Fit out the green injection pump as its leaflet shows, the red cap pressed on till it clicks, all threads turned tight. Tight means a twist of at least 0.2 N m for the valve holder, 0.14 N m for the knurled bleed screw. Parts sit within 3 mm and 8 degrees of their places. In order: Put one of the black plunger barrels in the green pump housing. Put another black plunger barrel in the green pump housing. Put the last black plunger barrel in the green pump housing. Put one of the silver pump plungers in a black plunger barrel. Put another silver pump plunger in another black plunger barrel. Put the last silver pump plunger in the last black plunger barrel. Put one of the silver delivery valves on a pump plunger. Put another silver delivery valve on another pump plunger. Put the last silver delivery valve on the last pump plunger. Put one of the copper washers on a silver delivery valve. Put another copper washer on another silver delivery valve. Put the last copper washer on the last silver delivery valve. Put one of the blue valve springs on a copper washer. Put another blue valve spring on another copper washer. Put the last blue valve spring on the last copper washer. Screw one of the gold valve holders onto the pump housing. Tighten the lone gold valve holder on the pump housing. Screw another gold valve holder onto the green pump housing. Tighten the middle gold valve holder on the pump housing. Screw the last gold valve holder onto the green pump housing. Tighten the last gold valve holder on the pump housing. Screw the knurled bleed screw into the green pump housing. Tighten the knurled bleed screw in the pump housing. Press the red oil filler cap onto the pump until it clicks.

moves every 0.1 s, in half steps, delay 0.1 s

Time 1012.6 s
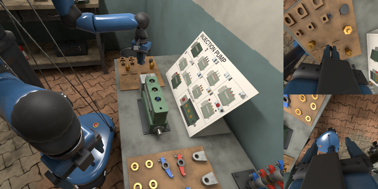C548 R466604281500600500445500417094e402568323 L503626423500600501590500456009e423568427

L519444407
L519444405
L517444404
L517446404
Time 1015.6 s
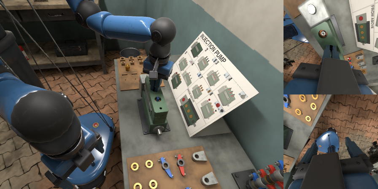C548 R466604281500600500445500417094e402568323 L516606355500600500590500456009e451555401

hold
hold
hold
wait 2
L500484500
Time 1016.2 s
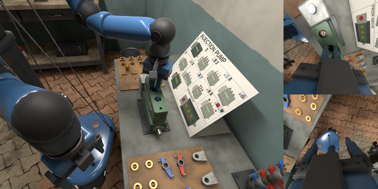C548 R466604281500600500445500417094e402568323 L516607355500600500590500456016e451555401

L501470504500500500503
L499468521500506500500
L498478542500512500500
L497494569500518500500
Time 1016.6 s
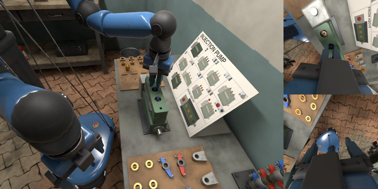C548 R466605280500600500445500417094e402568323 L516601358500600500588500453016e450556403

L495508592500524500500
L493516604500528500500
L493518604500530500500
L493524602502530501500
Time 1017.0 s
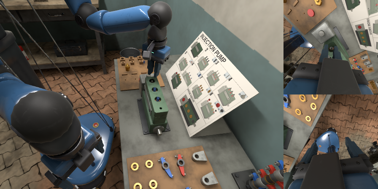C548 R466604281500600500445500417094e402568323 L514603378500600500578499437019e443562414

L493532602502528501500
L494536600502528501500
L496536600500528500500
L496536600500528500500
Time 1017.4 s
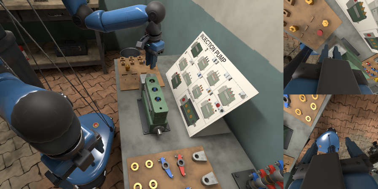C548 R466604281500600500445500417094e402568323 L513611403500600500560500420019e436565422

L493536602502528501500
L493536602503528499500
L494536600501528498500
L494536600500528500500
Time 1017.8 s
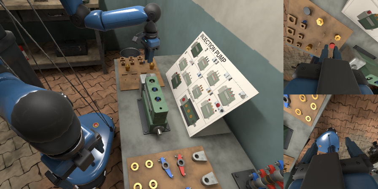C548 R466604281500600500445500417094e402568323 L511618423500600500544500410019e431566428

L495534598502528501500
L496534594503526499500
L496532588503524499500
L497522567502518501500
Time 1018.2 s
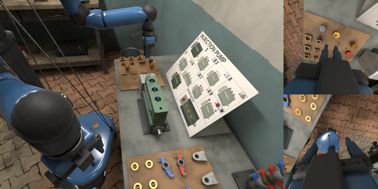C548 R466604281500600500445500417094e402568323 L510626444500600500525500403019e431566432

L497514544502512501500
L499506521
hold
hold
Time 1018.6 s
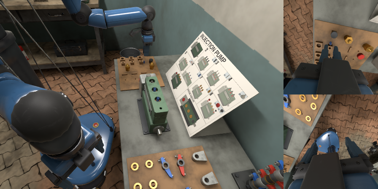C548 R466604281500600500445500417094e402568323 L509629452500600500518500402019e432566433

hold
L502506501504502484500
L502514501508502473500
L501518498508500473500
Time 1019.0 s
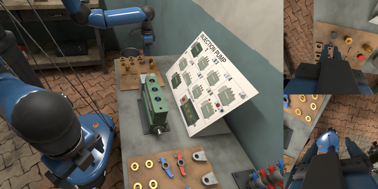C548 R466605281500600500445500417094e402568323 L510630452507600502517501401019e426567432

L501522498506500479500
L500536500
L502548501501500496500
L502542501
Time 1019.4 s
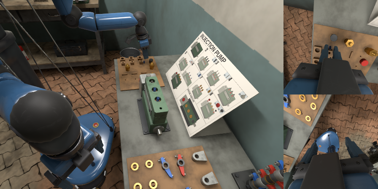C548 R465604281500600500445500417094e402568323 L510636452519598506517502401019e422568431

L500528500
L498512499
L498502499
hold
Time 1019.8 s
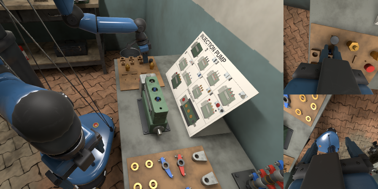C548 R466604281500600500445500417094e402568323 L510642452520598506517503402019e422568431

L500500500500500500488
hold
hold
hold
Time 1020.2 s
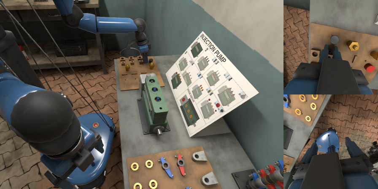C548 R466604281500600500445500417094e402568323 L510642452520598506517503402010e422568431

hold
hold
hold
hold
L501482498
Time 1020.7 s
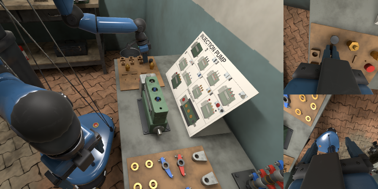C548 R466604281500600500445500417094e402568323 L510642452520598506517503402009e422568431

L501464492
L501452473499500502500
L501448449499500504500
L504450425498500506500
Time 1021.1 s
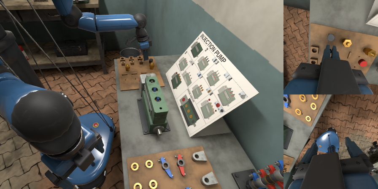C548 R466604281500600500445500417094e402568323 L510632446519598506517502402009e421568430

L505456410497500508500
L509458405497500508500
L507458405497500508500
L507456405498500506500
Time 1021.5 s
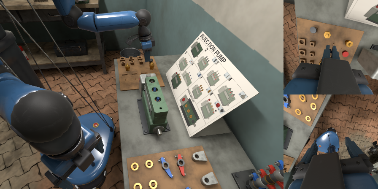C548 R466604281500600500445500417094e402568323 L512622426513599505517502401009e424567428

L507456405497500508500
L507456403495500507500
L507458403495500507500
L507456405497500508500
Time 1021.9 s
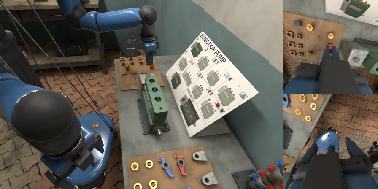C548 R466604281500600500445500417094e402568323 L513613405509600503517501401009e432566423

L507456405497500508500
L507456405498500506500
L507460405498500506500
L506470407497500508500
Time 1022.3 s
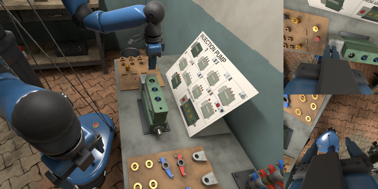C548 R466604281500600500445500417094e402568323 L515604384504600502517501401009e441562415

L505482415497500508500
L505490434
L503496456497500501500
L501500479497500501500
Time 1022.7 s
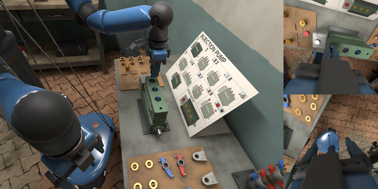C548 R466605280500600500445500417094e402568323 L516601369500600501517501402009e448558407

hold
hold
hold
L500506500
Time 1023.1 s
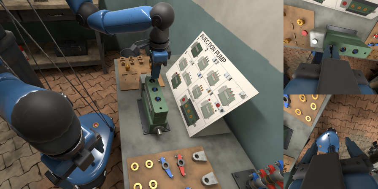C548 R466604281500600500445500417094e402568323 L516601368500600500517500401009e448558407

L500512500
L500516500
L499516502
L499516502
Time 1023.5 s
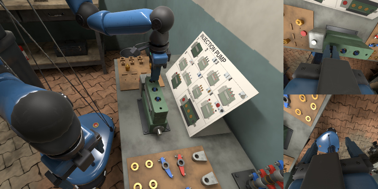C548 R466604281500600500445500417094e402568323 L516604368500600500517500401010e448558407

L500514500
hold
L500508500
hold
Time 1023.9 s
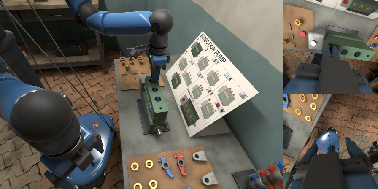C548 R466604281500600500445500417094e402568323 L516606368500600500517500401009e448558408

hold
L500494500
L500484500
L502476501
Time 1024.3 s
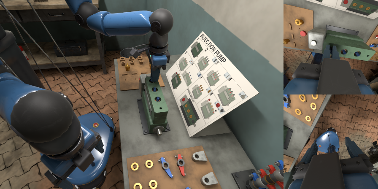C548 R466605281500600500445500417094e402568323 L516604368500600500517500401009e448558408

L500476500
L500486500
hold
hold
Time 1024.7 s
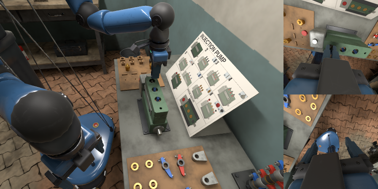C548 R466604281500600500445500417094e402568323 L516601368500600500517500401009e448558407

hold
L500506500
L500512500
L497516501
L497516501
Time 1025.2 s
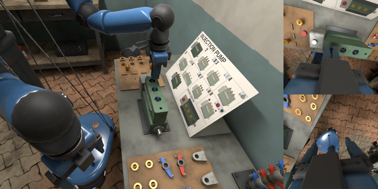C548 R466604281500600500445500417094e402568323 L516603368500600500517500401009e448558407

L500516500
L501514498
L500508500
hold
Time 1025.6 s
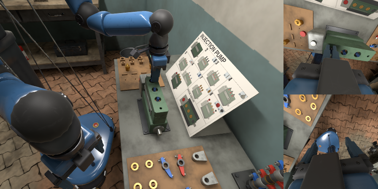C548 R466604281500600500445500417094e402568323 L516606368500600500517500401009e447558408

hold
hold
L500498500500500500507
hold
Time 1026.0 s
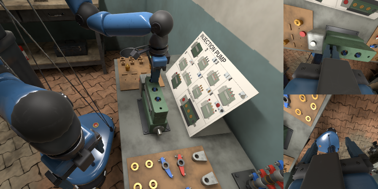C548 R466604281500600500445500417094e402568323 L516606368500600500517500401009e447558408

L500500500
hold
hold
hold
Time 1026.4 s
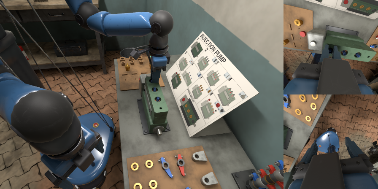C548 R466604281500600500445500417094e402568323 L516606368500600500517500401016e447558408

hold
hold
L500484500
L501470504500498500523
L501470522500496500500
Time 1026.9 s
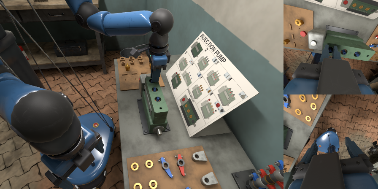C548 R466604281500600500445500417094e402568323 L516602369500600500518500402016e448558408

L502480543500492500500
L504500572500488500500
L505520591500484500500
L505534599500484500500
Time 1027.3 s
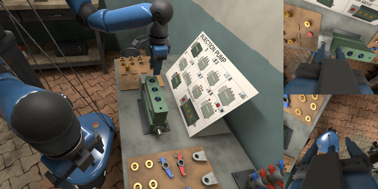C548 R466604281500600500445500417094e402568323 L517604385500600500528500404039e445561414

L505542599500484500500
L504552595500484500500
L506558585502484501500
L504570567502488501500
